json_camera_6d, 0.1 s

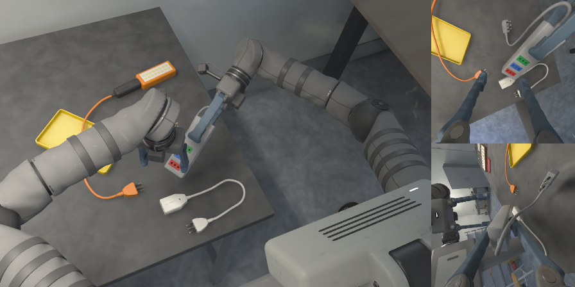R -46 -16 1157, -56 82 -12, 3 17 99, 29. L -119 42 1099, -3 38 93, 99 16 -3, 78. Camera 1110, 11 -52 -85
{"right": {"position": [-0.046, -0.016, 1.157], "rotation": [-0.827, -0.549, 0.122, 0.034, 0.169, 0.985], "gripper": 0.029}, "left": {"position": [-0.119, 0.042, 1.099], "rotation": [0.156, -0.913, 0.378, 0.987, 0.155, -0.034], "gripper": 0.078}}

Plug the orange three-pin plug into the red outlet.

{"right": {"position": [-0.046, -0.016, 1.157], "rotation": [-0.828, -0.548, 0.122, 0.032, 0.170, 0.985], "gripper": 0.000}, "left": {"position": [-0.155, 0.056, 1.101], "rotation": [-0.332, -0.839, 0.431, 0.942, -0.318, 0.107], "gripper": 0.060}}
